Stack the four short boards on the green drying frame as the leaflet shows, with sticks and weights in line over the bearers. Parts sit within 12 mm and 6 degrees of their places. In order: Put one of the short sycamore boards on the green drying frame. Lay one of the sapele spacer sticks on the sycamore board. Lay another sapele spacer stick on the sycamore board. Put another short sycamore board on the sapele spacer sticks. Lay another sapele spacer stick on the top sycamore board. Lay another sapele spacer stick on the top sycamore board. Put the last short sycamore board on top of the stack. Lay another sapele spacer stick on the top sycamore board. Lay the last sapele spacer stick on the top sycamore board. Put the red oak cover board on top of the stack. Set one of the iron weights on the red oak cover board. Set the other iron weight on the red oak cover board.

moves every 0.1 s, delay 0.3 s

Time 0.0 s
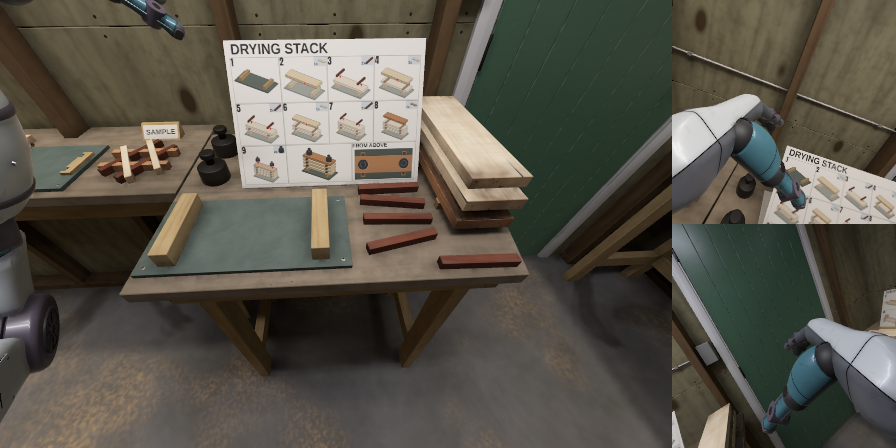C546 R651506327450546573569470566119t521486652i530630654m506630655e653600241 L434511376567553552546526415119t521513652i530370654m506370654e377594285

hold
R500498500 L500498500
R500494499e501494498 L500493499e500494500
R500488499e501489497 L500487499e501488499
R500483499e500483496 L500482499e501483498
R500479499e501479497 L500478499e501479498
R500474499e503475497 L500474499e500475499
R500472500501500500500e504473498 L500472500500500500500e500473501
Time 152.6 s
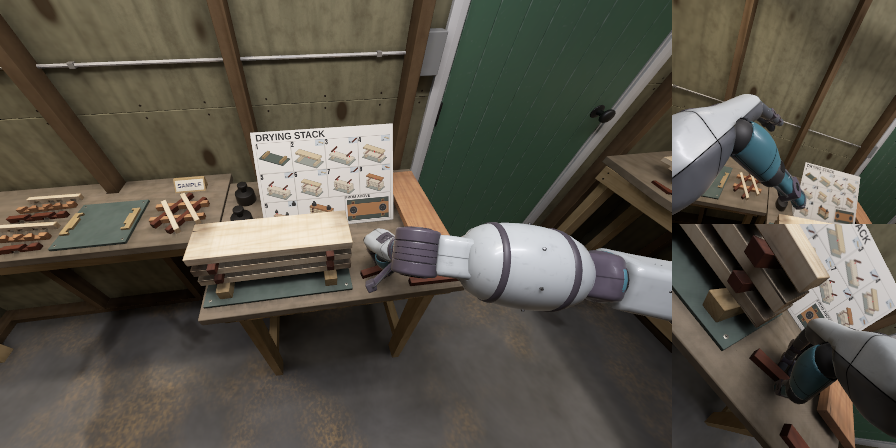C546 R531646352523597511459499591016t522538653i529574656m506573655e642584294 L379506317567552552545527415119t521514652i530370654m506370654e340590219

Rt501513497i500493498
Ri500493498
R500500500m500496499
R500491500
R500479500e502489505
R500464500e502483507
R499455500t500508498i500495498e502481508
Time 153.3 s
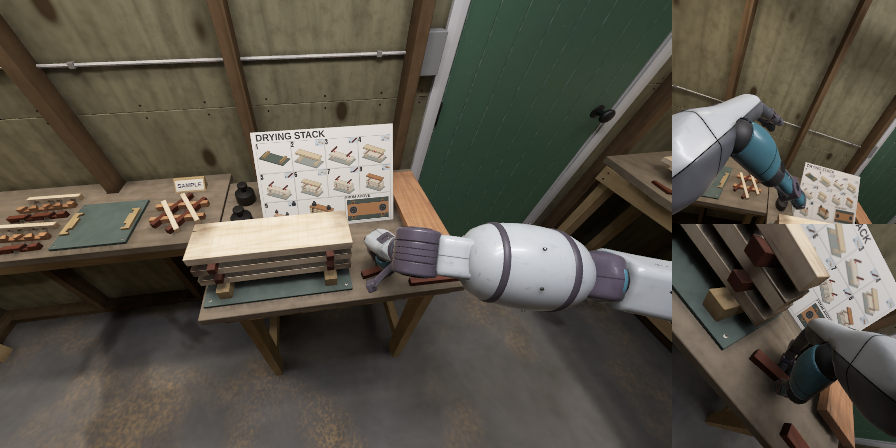C546 R531646352524597511459500591013t522539653i530573655m505572655e642583294 L379506317567552552545527415119t521514652i530370654m506370654e340590219

R499448500500498500500t500509498i500494498e503478508
R499446500499495500500t501510497i500493498e504476507
R496444499499491500500t501512497e504474507
R491444498499487500500e502474508
R478452496499483500500m501495498e494480515
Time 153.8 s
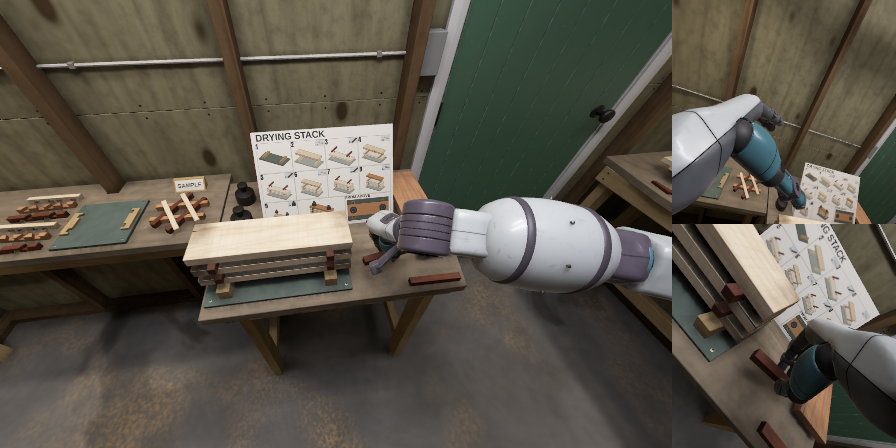C546 R531624352523597512457499590014t522538653i530573655m505572655e644573298 L379506317568552552545527415119t521514652i530370654m506370654e340590219

R464461495500481500500i500492497e483488524
R453472495500481500500e473495531
R448481496499481500500e467499534
R445489496499480500500t500511497i499494498e463502534
R444495496500480500500e461505532
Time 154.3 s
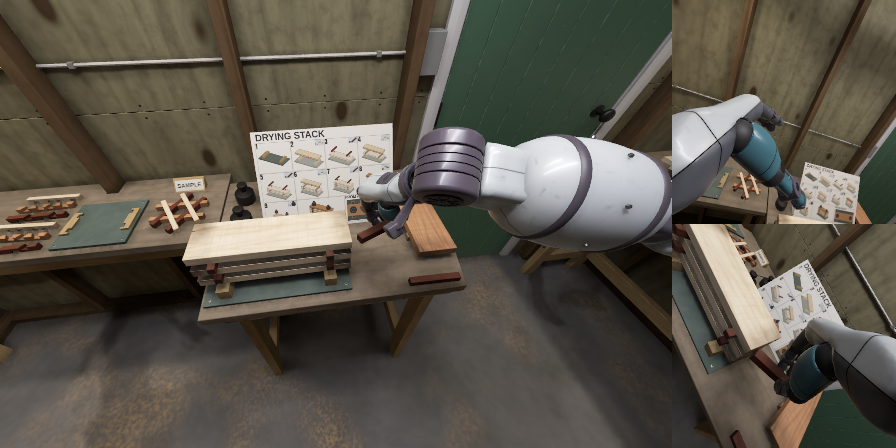C546 R520599350519596518434499575013t522539653i530572655m506572655e638564308 L379506317567552552545527415119t521514652i530370654m506370654e339590219

R444499497500480500500t501512497i500493498e460505530
R444502497500480501500e460506527
R444504498500480501500e459507525
R444505499500480501500e458506523
R444505500500481501500e457505520
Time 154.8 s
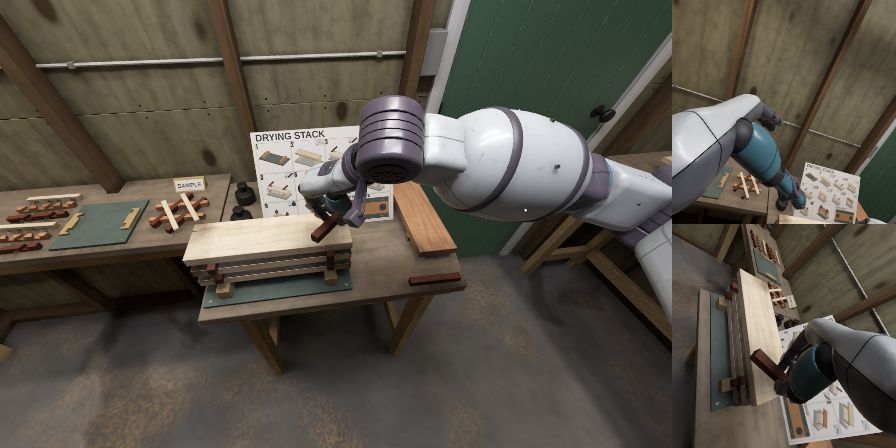C546 R490595348513596523411501546013t522539653i530573655m506572655e617566325 L379506317567552552545527415119t521514652i530370654m506370654e339590219

R445506500500481501500e456505518
R445507501500480501500e456505517
R445507501500480501500e454505516
R444506502500481501500e452503514
R444505502500483501500e451502512
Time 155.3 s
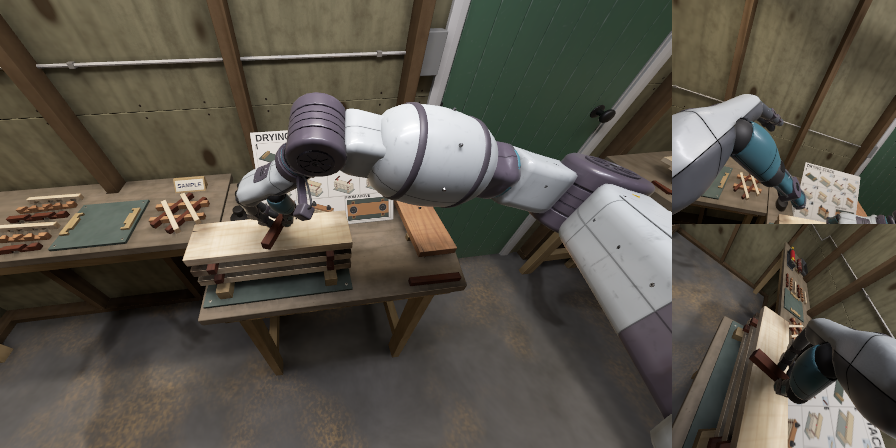C546 R461598348504596526401501512013t522539653i530573655m506572655e593568336 L379506317567552552545527415119t521514652i530370654m506370654e340590219

R450506501500487501500e455503509
R458508500500492501500e462504505
R472508500
R485508500500499501500
R495507500t501511497i499493498
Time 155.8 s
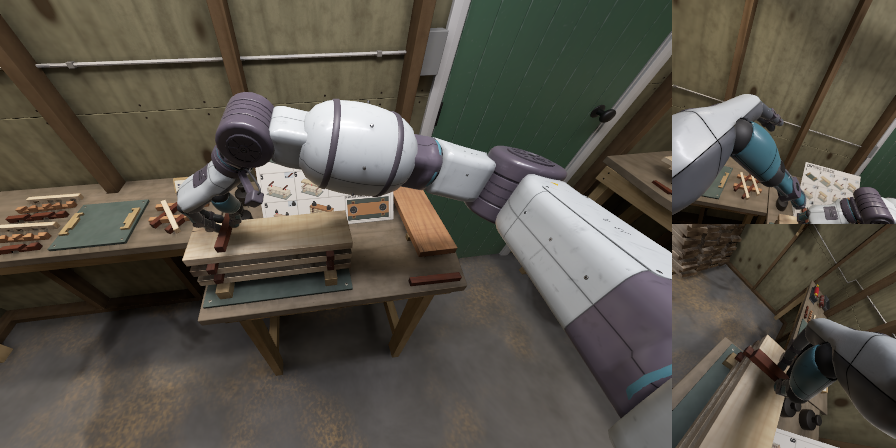C546 R434600348497597526401501484013t522539653i530573655m506572655e573568341 L379506317567552552545527415119t521514652i530370654m506370654e340590219

Rt501508498i499495498m500496498
hold
hold
hold
R499506498500498500500
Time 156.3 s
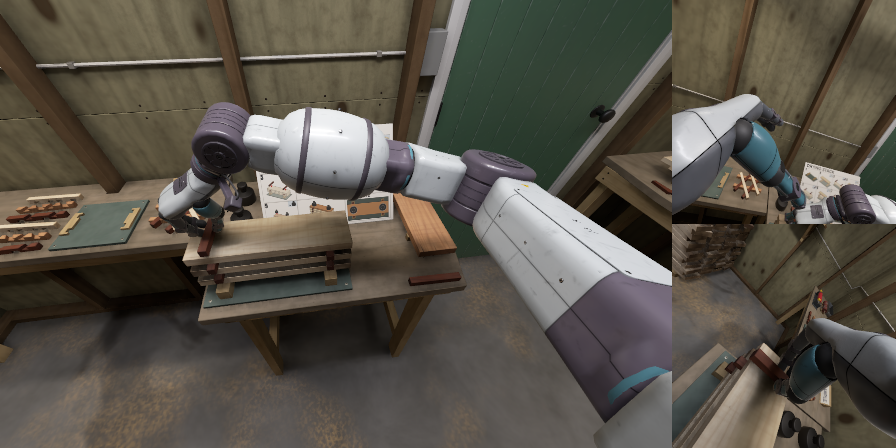C546 R426604348495597526402500480013t522538653i530573655m506571655e565570342 L379506317567552552545527415119t521514652i530370654m506370654e340590219

R498511496501496501500
R498512496
R500509499500499500500
hold
R500502500
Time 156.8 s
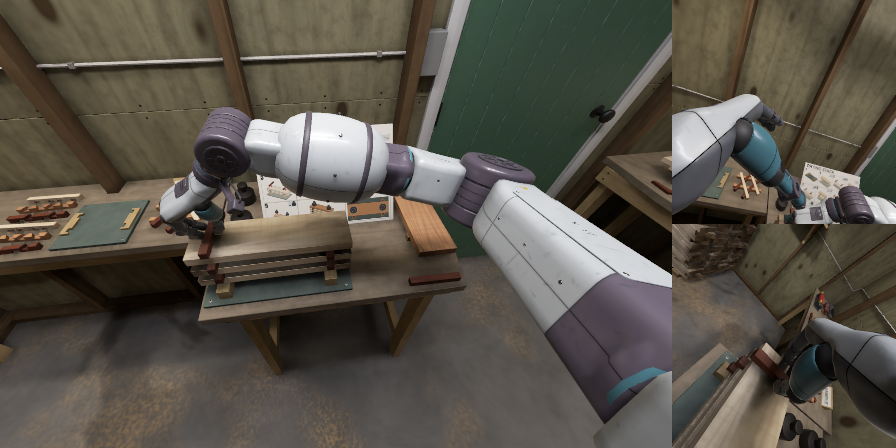C546 R425607347493596526403499477014t522538653i529573655m506571654e565573341 L379506317567552552545527415119t521514652i530370654m506370654e340591219

Rt500510497
Rt500509498
Rt500507498i500496499m500497499
R500501500t500502500i500499500m500499500
R500500500t500499500i500501500m500501500
hold
Rt500499500i500501500m500501500
Ri500501500m500501500
Rt500497500i500504500m500503500
Rt500495500i500508500m500507500
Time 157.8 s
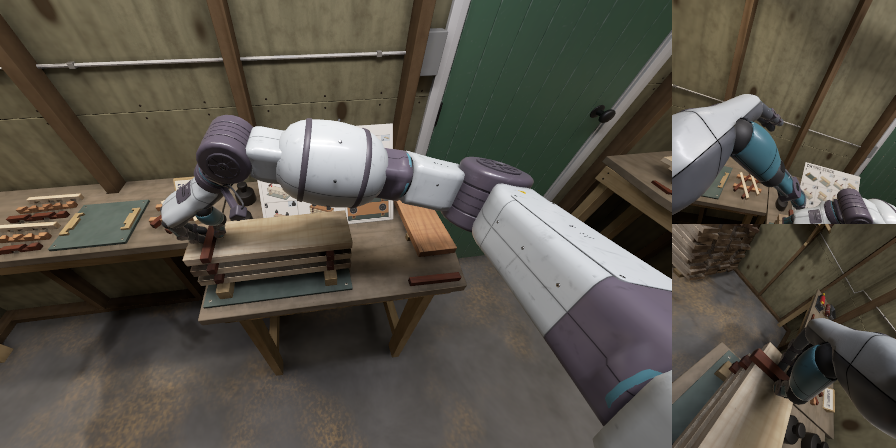C546 R425608347493596526403500477017t522536653i529574655m506573655e565573341 L379506317567552552545527415119t521514652i530370654m506370654e340590219

Rt500496500i500509500m500508500
Rt500499500i500507500
Rt500502500i501505500
R500492500t500499500i501506500m500504500
R501481500t499500500i501504500m500502500
R511471500500503500500i500499500m500502500
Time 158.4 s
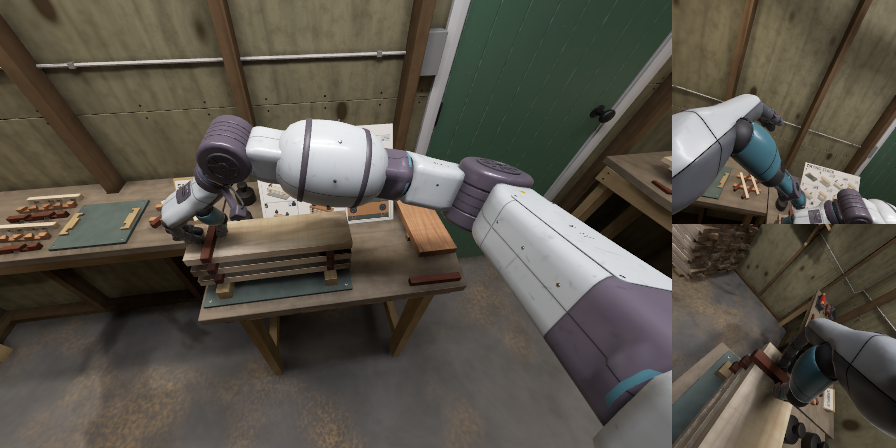C546 R425608347493596526403500477030t522533653i530584654m506581655e565573341 L379506317567552552545527415119t521514652i530370654m506370654e340590219

R525469500500506500500i500496500
R539474501500512500500
R548481503500518500500e542488495
R552490504500522500500e544492492
R552495505500523500500e543495490
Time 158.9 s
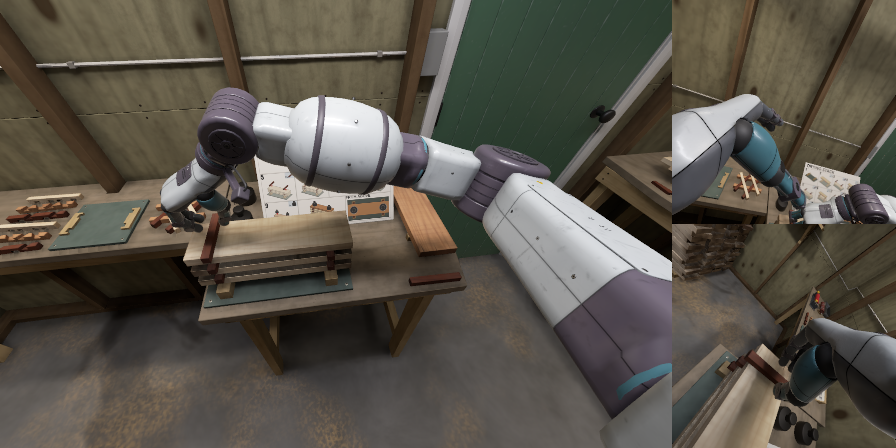C546 R435595347496596527401500486031t521533653i530584654m506584655e573567342 L379506317568552552545527415119t521514652i530370654m506370654e340591219

R552499504499524500500
R552501505500525499500
R552503506500525499500
R552506506500525499500
R552508506500525499500e534500484
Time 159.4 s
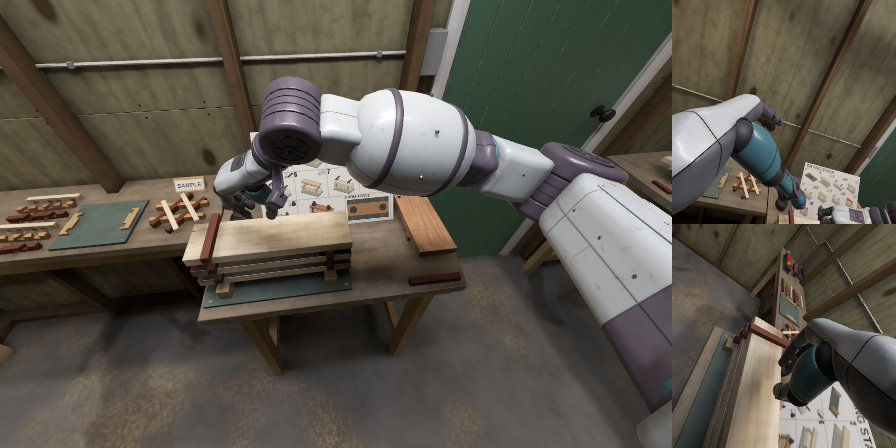C546 R463592349506596526404499528031t521533653i530584654m506584655e596565335 L379506317568552552545527415119t521514652i530370654m506370654e340590219

R552509507500525499500e532499483
R552511507500524499500e531502481
R551513506500524499500e529503481
R551515506500525499500e527504481
R551516506500525499500e525504481
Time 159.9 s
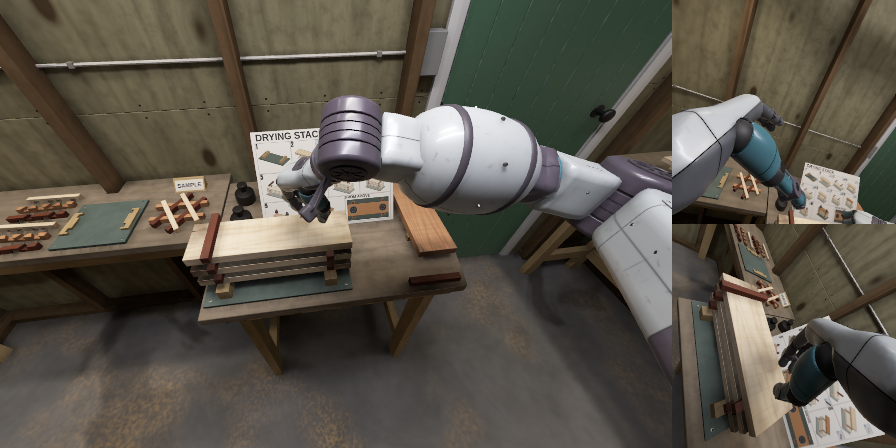C546 R491596353517597520426499568031t521533653i530584654m506584655e615566326 L379506317568552552545527415119t521514652i530370654m506370654e340590219

R551518504499525498500e524505480
R550520503499524498500e523505479
R549522502500521499500e525505476
R549524500500518499500e528504473
R549525498500512499500e531502467
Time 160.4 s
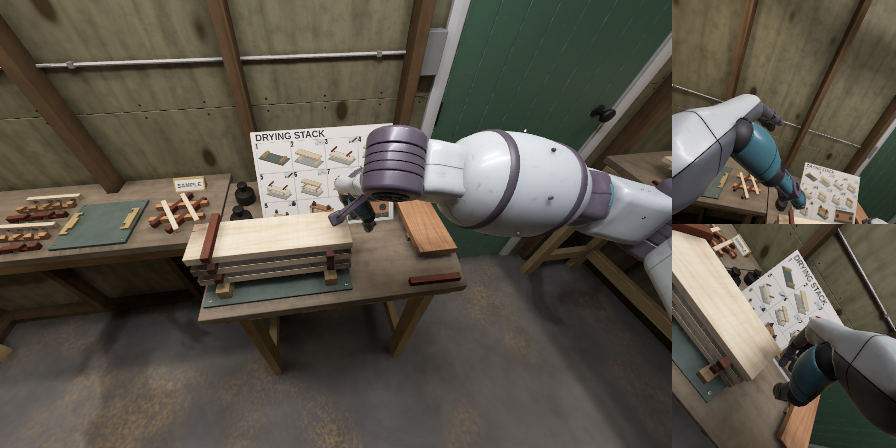C546 R518605355524597510463500593031t521533653i530584654m506584655e630569314 L379506317568552552545527415119t521514652i530370654m506370654e340591219

R548525496500506499500e535497461
R547528492500503499500e536494457
R545529489e535491455
R542530486
R540531484
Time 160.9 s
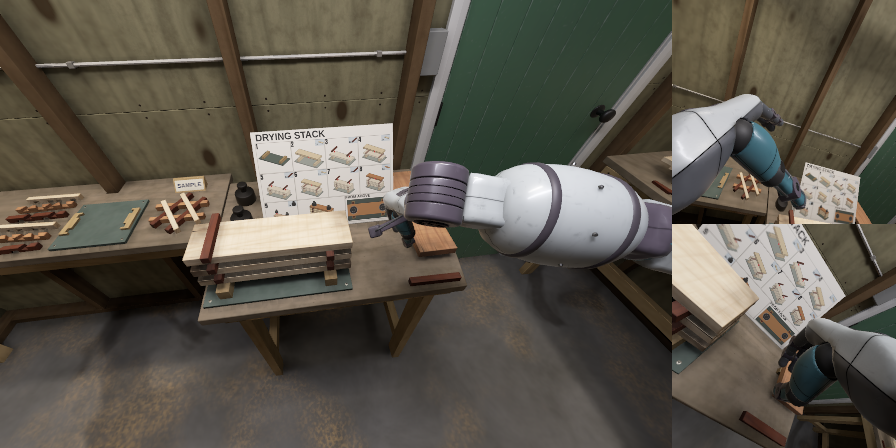C546 R544618353526597505482500598031t521533653i530584654m506584655e647568295 L379506317568552552545527415119t521514652i530370654m506370654e340591219

R534528484
R526525486
R516519490
R509514494
R503508498
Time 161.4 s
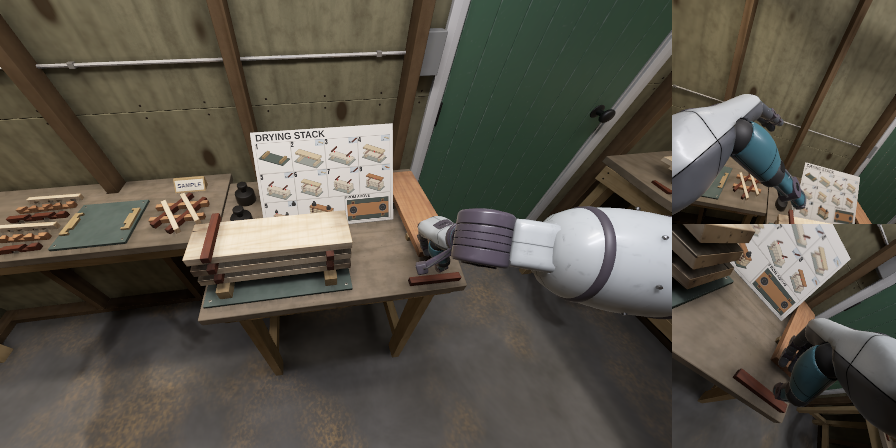C546 R563633346526596505482500598031t521533653i530584654m506584655e661563275 L379506317568552552545527415119t521514652i530370654m506370654e339591219

hold
R500500500
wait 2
R498507499
R496514499500499500500
R497518499
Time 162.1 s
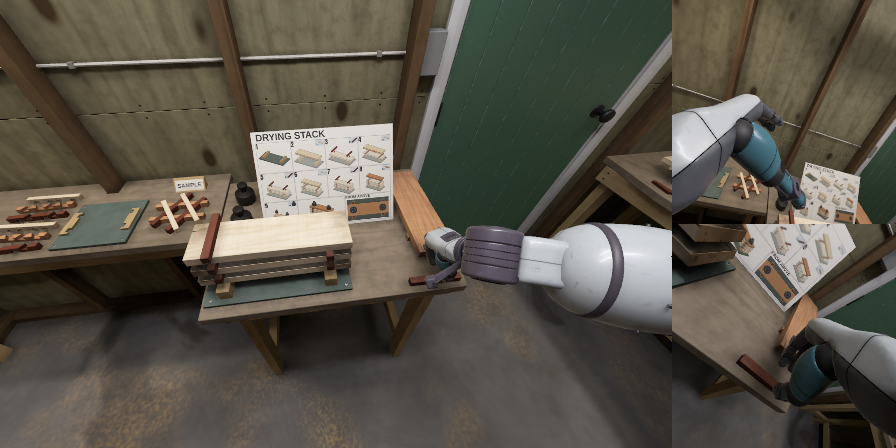C546 R565637344526596505482500598031t521533653i530584654m506584655e662563272 L379506317567552552545527415119t521514652i530370654m506370654e340590219

R498517500
R499515499
R500511499
hold
R500502500
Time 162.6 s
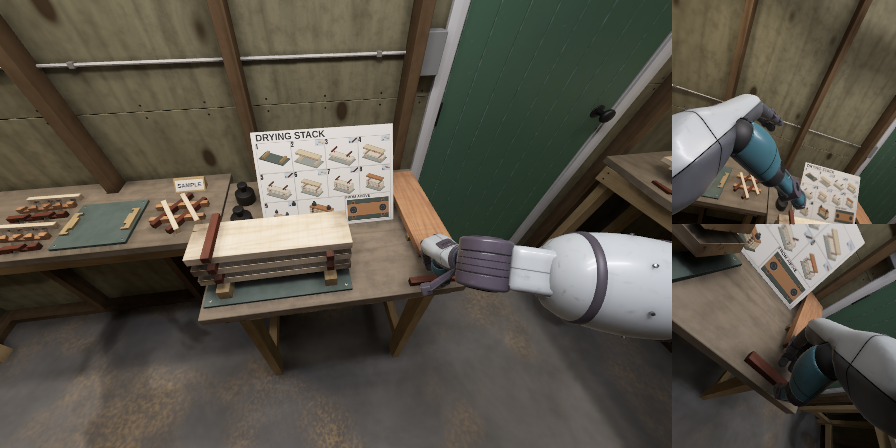C546 R564644344526596505481500598031t521533653i530584654m506584655e661567273 L379506317567552552545527415119t521514652i530370654m506370654e340590219

Rt500502500m500498500
Rt500505500i500497501m500495500
Rt500505500m500495500
Rt500505500i500496500m500495500
Rt500505500i500493500m500495500
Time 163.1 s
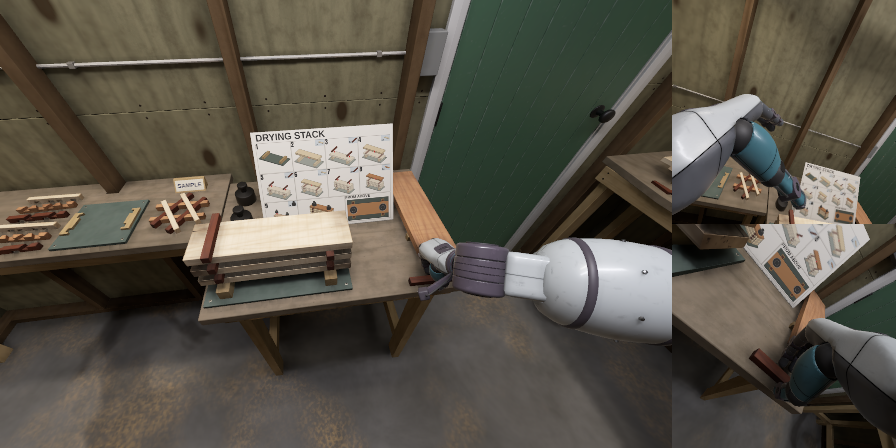C546 R564646344526596505481499598028t521534653i530583654m506582655e661567273 L379506317567552552545527415119t521514652i530370654m506370654e340590219

Rt500505500m500495500
Rt500505500i500493500m500495500
Rt500500499i500491499m500499500
Rt500502499i500495499m500498499
Rt501507498i500494498m500497499
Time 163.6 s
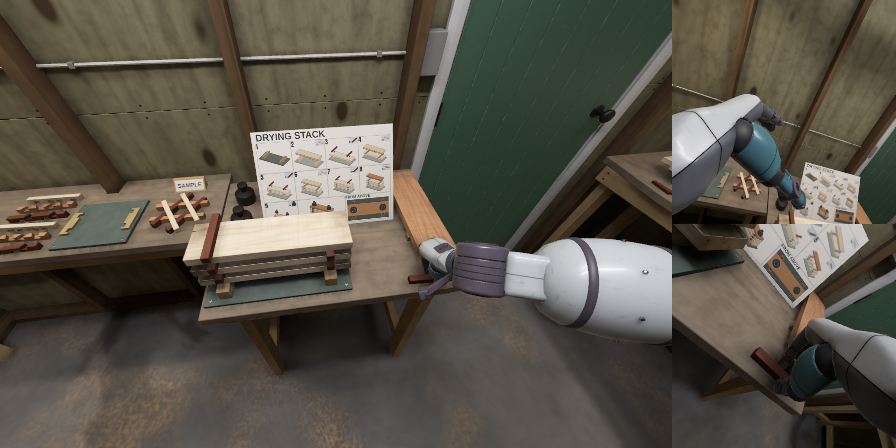C546 R564646344526597506481499598016t521541654i530578656m506575655e661567272 L379506317568552552545527415119t521514652i530370654m506370654e340590219

Rt501513497i500493497m500497498
Rt501515496i500492497m500496498
Ri500491497
Rt501513496
hold
hold
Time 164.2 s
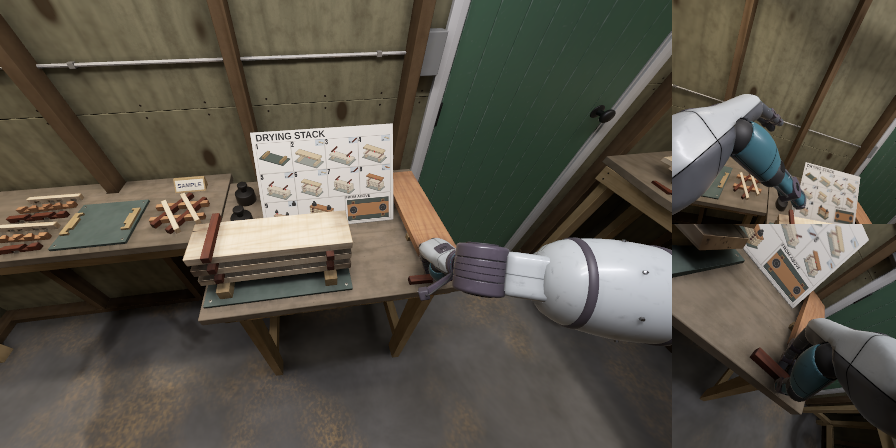C546 R564646344526597506481499598013t521542653i530576655m506574654e661567272 L379506317567552552545527415119t521514652i530370654m506370654e340590219

R500491500
R499479501499499500500e503489501
R493468507500494500500e502485504
R486464512500488500500t501508498i499493498m500496499
R481467513499484500500
R480473512499482500500t501509498
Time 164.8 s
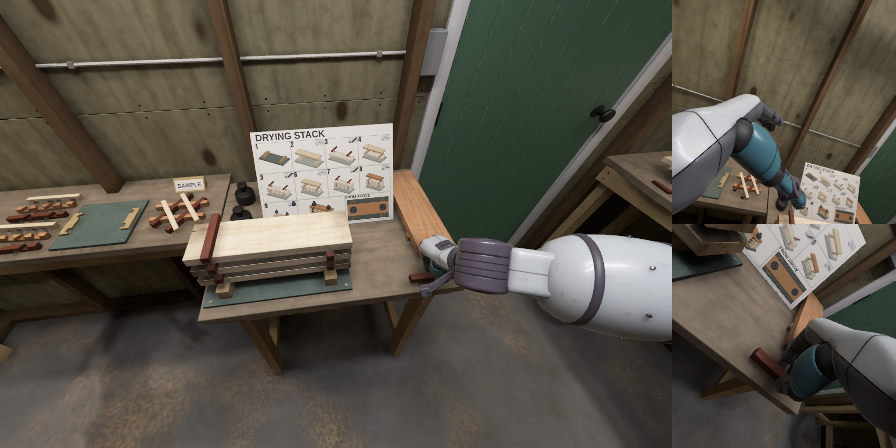C546 R563640344525597506480500598013t521542653i530575655m506575654e661564273 L379506317567552552545527415119t521514652i530370654m506370654e339590219

R480477511500481501500t501511497i500492498
R479478510500481501500t501513496
R478479508500481501500i500491497m501496498
R477480507500481501500
R476480506500481500500
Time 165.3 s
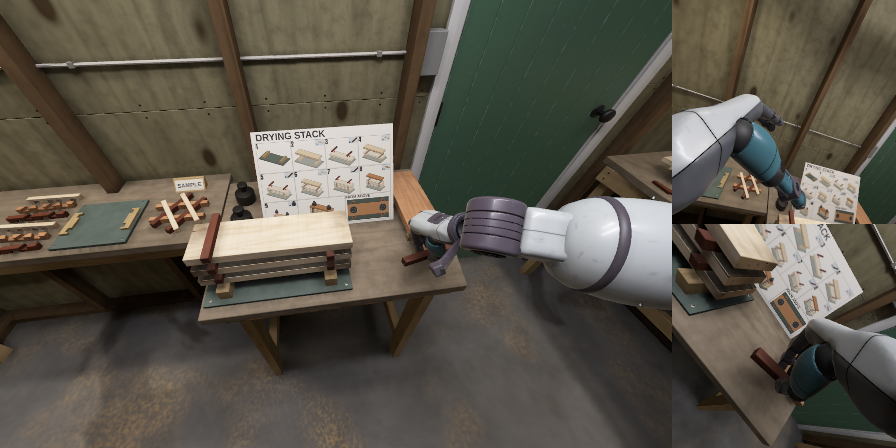C546 R553625350523596513451500587013t521541653i530575655m505574655e660560277 L379506317567552552545527415119t521514652i530370654m506370654e340590219

R475481505500481500500
R475482504499481501500e493494515
R475483503499481501500e492493516
R473483503500481501500
R473484502500481501500
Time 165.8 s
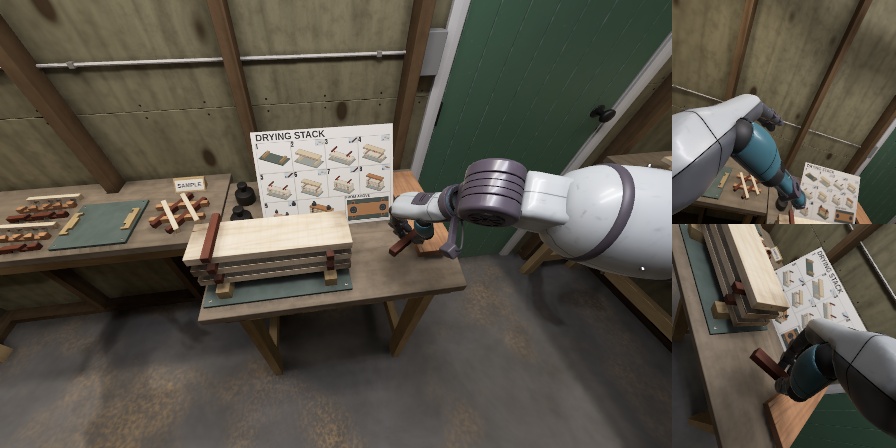C546 R540614354517596520424500565013t521541653i530575655m506574655e657558283 L379506317567552552545527415119t521514652i530370654m506370654e340590219

R472486502499481500500
R471486502499481500500
R470488502500481501500
R471489502500482501500
R471491502500482500500
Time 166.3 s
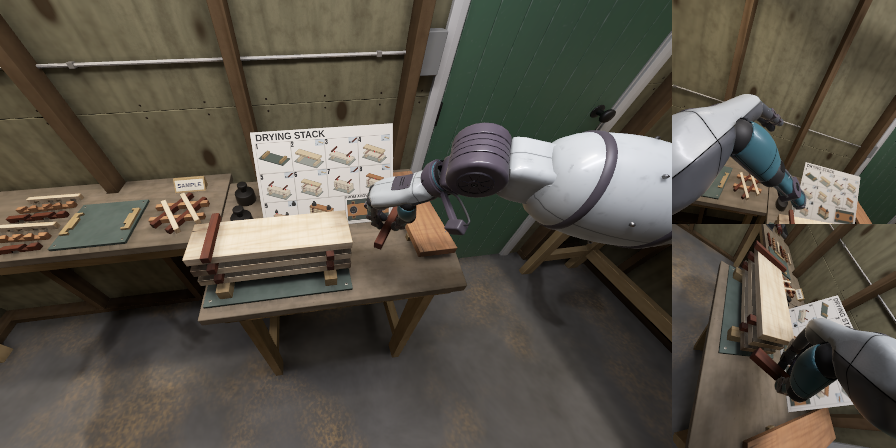C546 R526606355509597524406500534013t521541653i530575655m506574655e650557295 L379506317567552552545527415119t521514652i530370654m506370654e339590219

R470493502500481500500e478500526
R468496502499481500500e476501527
R467498503499482500500e473503527
R467502504500486500500e473506525
R469505505500490501500e475507522
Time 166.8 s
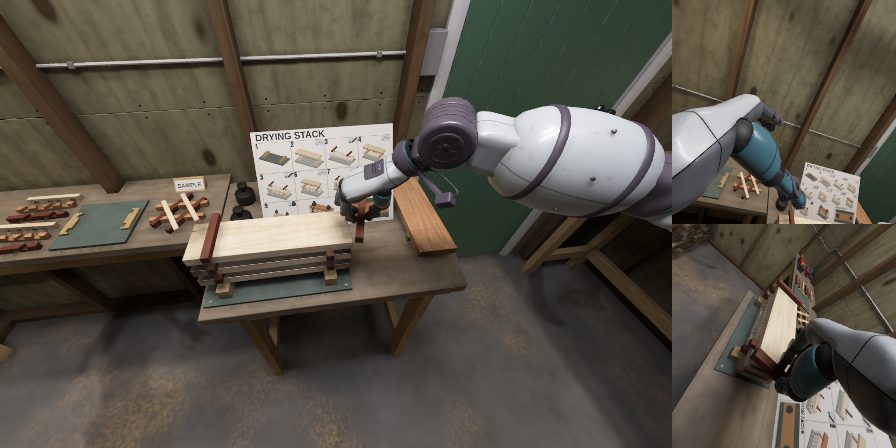C546 R509601356500596526400500500013t521541653i530575655m506574655e640558308 L379506317567552552545527415119t521514652i530370654m506370654e339590219

R479508503
R489507502500498500500t502513497i500492498m500495498
R496503500t502511497i500493498m500496498
Rt502509498i499494499m500496499
Ri499494498
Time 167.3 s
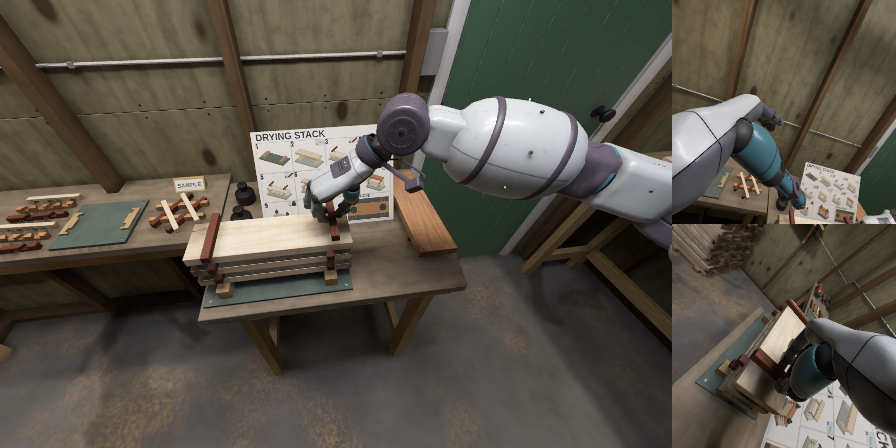C546 R495603358495597525402500481013t521541653i530575655m506574655e629561317 L379506317567552552545527415119t521514652i530370654m506370654e340590219

hold
hold
R498506497501498501500
R496511495501497501500
R497512496501497500500
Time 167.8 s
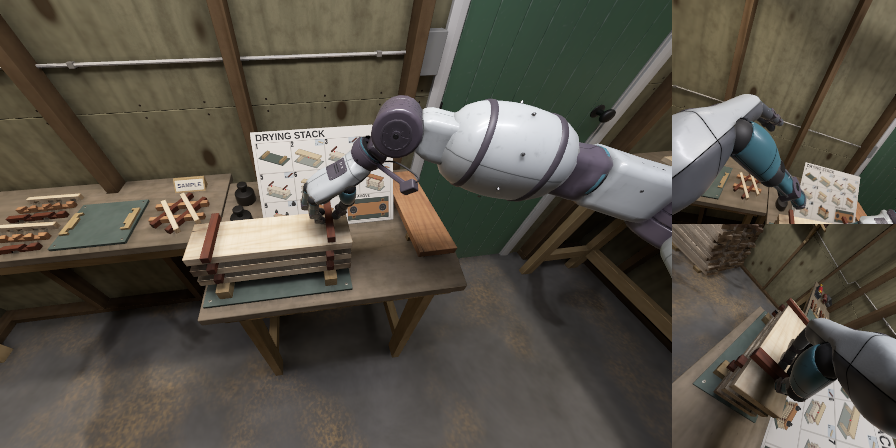C546 R494603358495597525402500480014t522541653i530575655m506574655e628561318 L379506317567552552545527415119t521514652i530370654m506370654e339590219

R498508498
hold
R500502500
hold
hold
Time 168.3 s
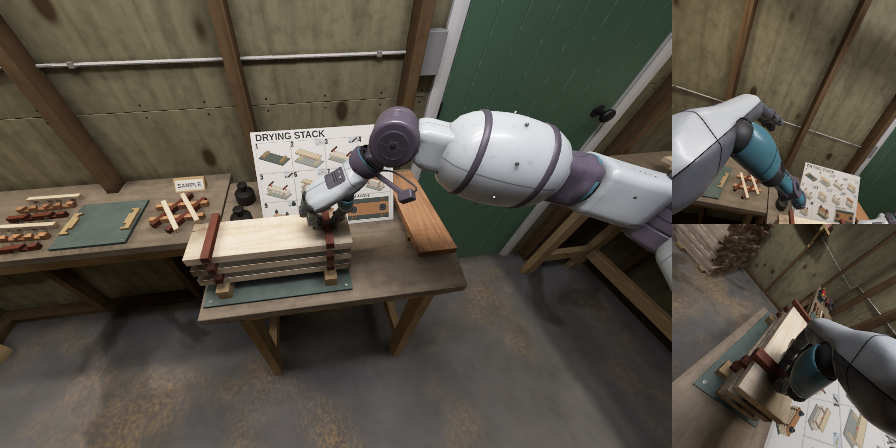C546 R493608356493596526403499477014t522541653i530575655m506574655e628563317 L379506317567552552545527415119t521514652i530370654m506370654e339590219

R500500500t501508498i500495499m500498499
R500499500t500503500i500498500m500499500
Rt500499500i500501500m500501500
hold
Rt500499500m500501500
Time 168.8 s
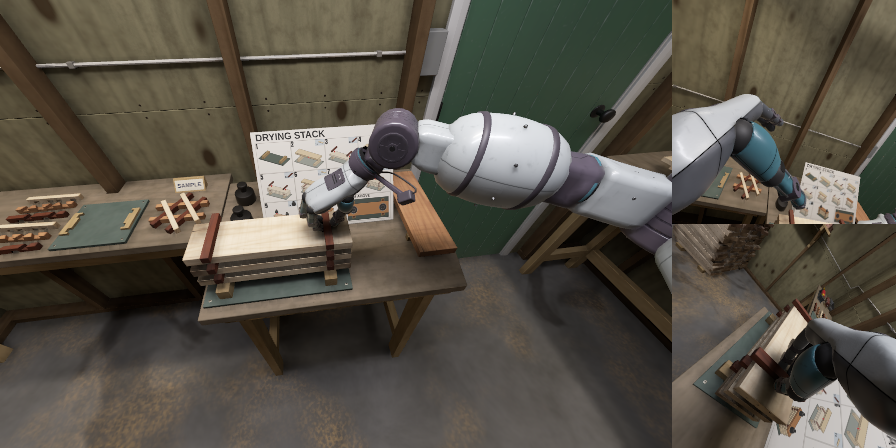C546 R493608356493596526403499477014t522541654i530576655m506574655e628563317 L379506317567552552545527415119t521514652i530370654m506370654e339590219

Rt500499500i500501500m500501500
Rt500497500i500503500m500503500
Rt500495500i500506500m500506500
Rt500496499i500504499
hold
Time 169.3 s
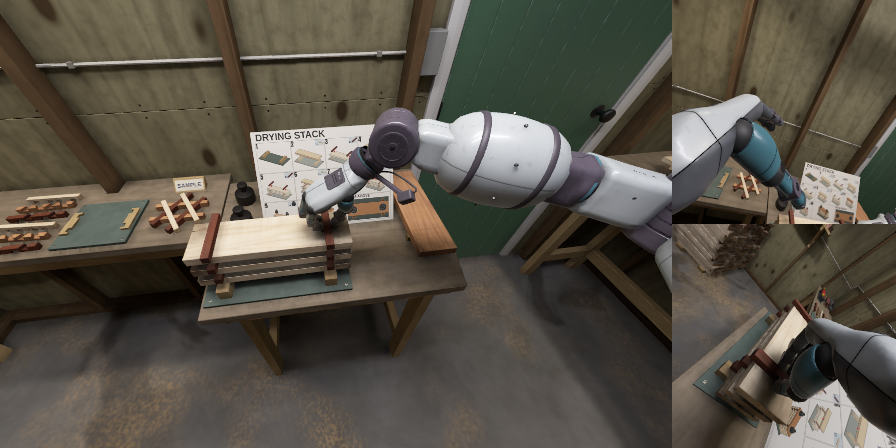C546 R493608356493596526403499477018t522538654i530577655m506576655e628563317 L379506317567552552545527415119t521514652i530370654m506370654e339590219

Rt500501500i500498500m500499500
R500493500t500498500i500501500m500502499
R501482500t500501500i501500500m500500499
R509476506499506500500t500497500i500504500m500504500
R520478515498514500500t500494500i500507500m500507500
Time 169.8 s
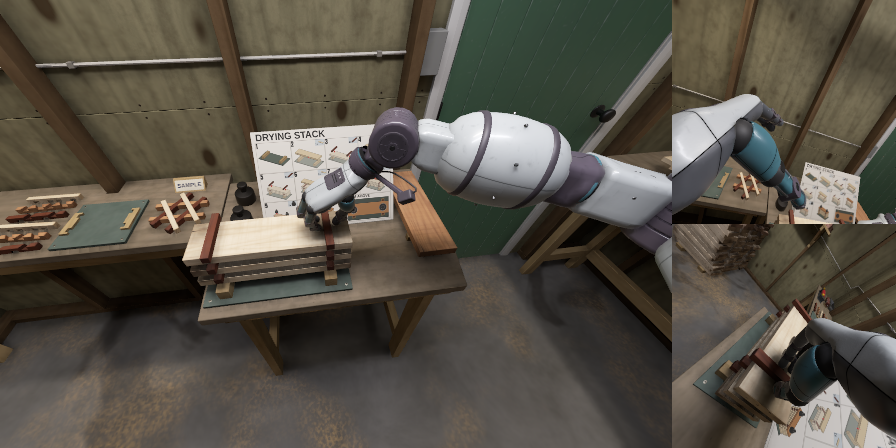C546 R493608356493596526403499477026t522535653i530581655m506581655e628563317 L379506317567552552545527415119t521514652i530370654m506370654e339590219

R526485519497520500500t500490500i500509500m500510500e517486488
R525492519497524500500t500489500i500510500m500511500
R522498516497526501500t500489500i500511500m500511500
R519502514497527501500t500489500i500511500m500510500
R519503513497527501500t500488500i500511500m500510500
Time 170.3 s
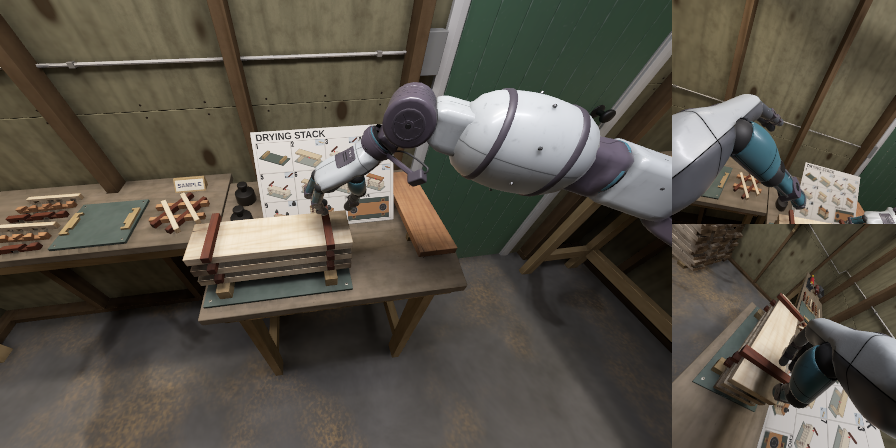C546 R501598363499597524400499498043t521527653i530590655m506590654e634557314 L379506317568552552545527415119t521514652i530370654m506370654e340591219

R519504512497527501500t500488500i500511500m500511500
R519505512497526501500t500489500i500511500m500511500
R519506513498526502500t500489500i500511500m500511500e505500495
R519508513498527502500t500489500i500510500m500511500
R519508512498527502500t500489500i500510500m500511500
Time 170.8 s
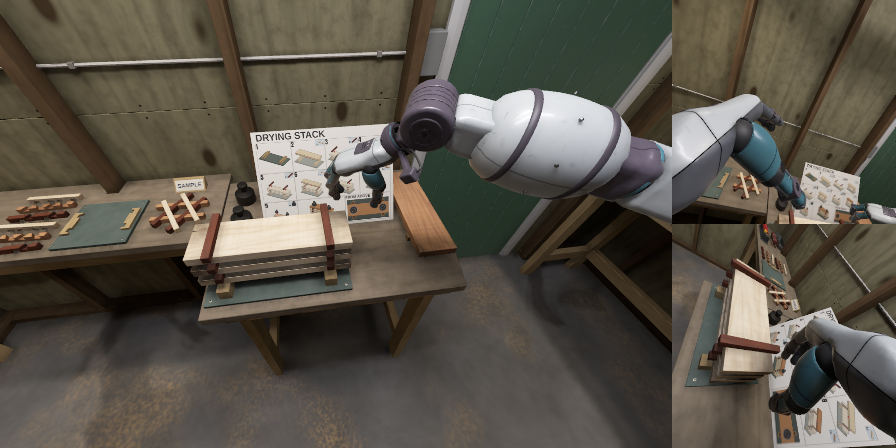C546 R512599370507599516411499546079t521509653i530608655m506607655e638558309 L379506317568552552545527415119t521514652i530370654m506370654e340591219

R519509511498526502500t500489499i500509500m500511500
R519510511499526502500t500490499i500510499m500510500
R518511510499527502500
R518510510499527502500e498504501
R518510511499526503500
